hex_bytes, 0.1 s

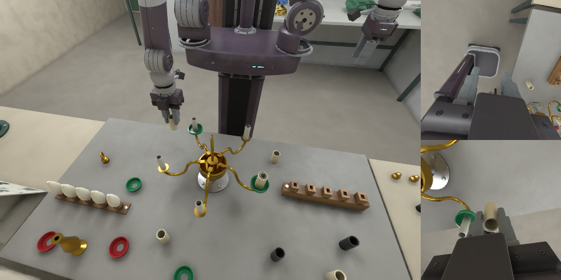R -151 483 513, -1 100 -2, -96 0 26, 26. L 513 340 660, 0 100 1, -26 0 -97, 42. Base. Camera 670, -2 76 65, 100 3 0

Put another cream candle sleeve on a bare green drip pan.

7D771C75780D80A730FFF8057FC8028008008008CF800800800
